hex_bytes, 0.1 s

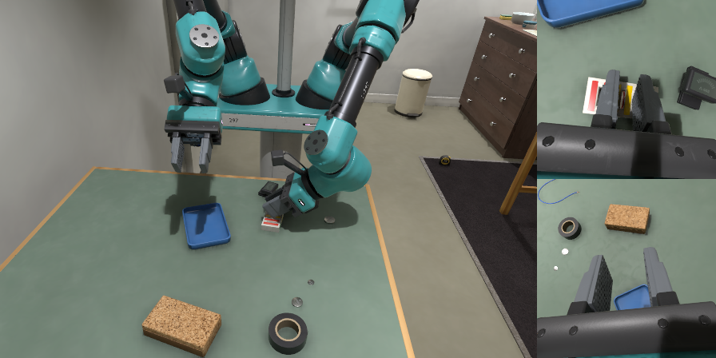R -130 332 548, -2 55 -83, -100 -1 2, 36. L 21 499 643, -75 64 15, 20 0 98, 18. Camera 537, 1 55 83, 100 -2 0

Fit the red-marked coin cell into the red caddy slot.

8008008008008008009CF800800800800800800FFF
